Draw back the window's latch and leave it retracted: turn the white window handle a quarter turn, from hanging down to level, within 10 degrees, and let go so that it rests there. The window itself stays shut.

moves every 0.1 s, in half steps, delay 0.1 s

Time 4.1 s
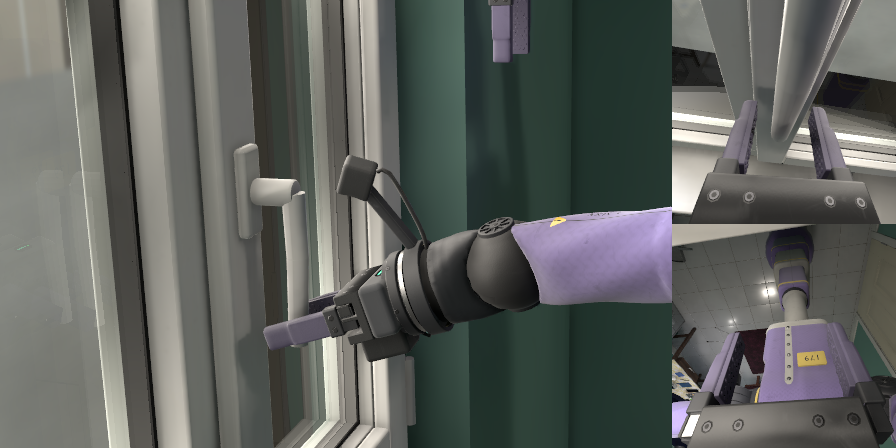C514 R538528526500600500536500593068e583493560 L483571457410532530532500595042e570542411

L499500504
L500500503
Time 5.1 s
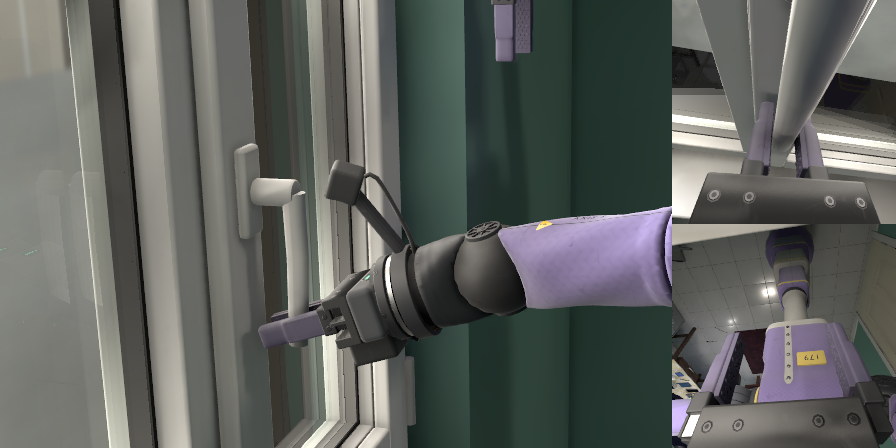C514 R539527526500600500536500593068e583493560 L480571457410532530532500595016e568542411

hold
hold
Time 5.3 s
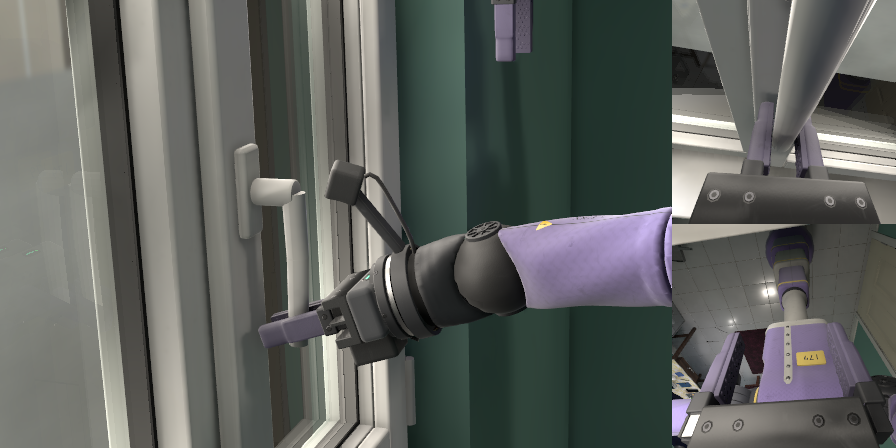C514 R539527526500600500536500593068e583493560 L480571457410532530532500595016e568542411

L509496517511500497500
L512496528524500492500
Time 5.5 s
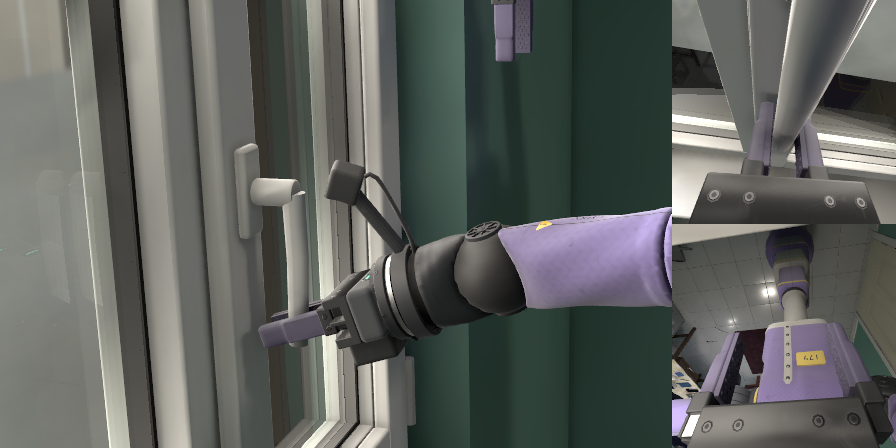C514 R539527526500600500536500593068e583493560 L480571457410532530531500595016e568542411

L517494543536502487500
L522492553542502484500
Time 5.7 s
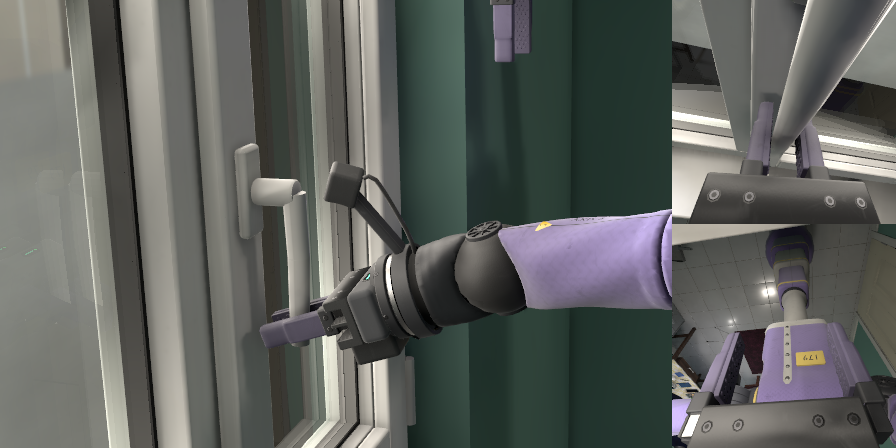C514 R538527525500600500536500593068e583493560 L481571458411532531530492595017e567542411

L522488559543502483500
L521484560542504484500
